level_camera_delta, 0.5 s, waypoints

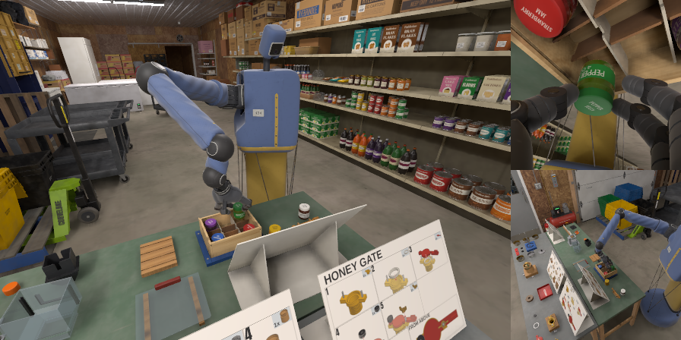R -89 573 805, 19 84 50, -98 11 18, 42, tips 0 -30 176, 15 39 178, -15 29 179. Base. Camera 1485, -1 44 90, 100 2 0

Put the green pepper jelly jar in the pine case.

R500515500499500500486t500510497i500500500m500484495 B500500500
